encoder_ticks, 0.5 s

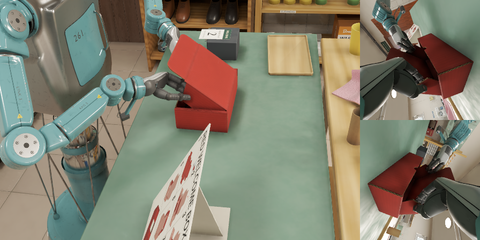R joints 27 45 -60 128 -17 -33 -11, 458 -76 977, 93 2 -36, 3 99 14, 0, tips 14 36 123, 21 47 123, 8 49 123. L joints 37 57 -71 131 -30 -33 10, 454 124 979, 93 1 -36, -6 99 -13, 0, tips 14 -36 123, 20 -47 123, 3 -48 124. Torso joints 350. Base. Camera 752 -1055 1690, -25 75 -62, 96 26 -7
2355,2555,1369,3500,1851,1668,1918,0,14,36,123,21,47,123,8,49,123,2464,2700,1238,3533,1712,1667,2167,0,14,-36,123,20,-47,123,3,-48,124,350,0,0,2048

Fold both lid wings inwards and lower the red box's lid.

2244,2515,1425,3448,1681,1752,1952,0,20,68,107,19,29,112,5,39,118,2361,2668,1275,3471,1487,1704,2264,0,20,-67,107,19,-30,113,5,-36,117,351,0,0,2048
